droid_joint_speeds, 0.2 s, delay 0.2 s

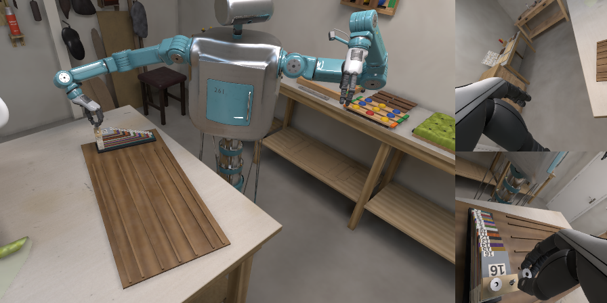R joints -24 69 33 69 105 -103 -114, 240 -588 164, 0 0 -100, 8 100 0, 10, tips 14 34 124, 24 60 125, 6 59 126. L joints 21 88 38 121 98 -106 32, 315 411 510, 0 0 -100, -100 0 0, 96, tips 15 12 123, 21 -106 124, 4 -106 125. Torso joints 382. Base. Camera 1312 241 937, -79 -15 -59, -23 97 5

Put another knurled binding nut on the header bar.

[0.00, 0.00, 0.01, 0.00, 0.00, 0.00, 0.00, 1.00, 0.000, 0.000, 0.000, 0.000, 0.000, 0.000, 0.000, 0.000, 0.000, 0.00, 0.00, 0.00, 0.00, 0.00, 0.00, 0.00, 0.00, 0.000, 0.000, 0.000, 0.000, 0.000, 0.000, 0.000, 0.000, 0.000, 0.000, 0.000, 0.000, 0.00]
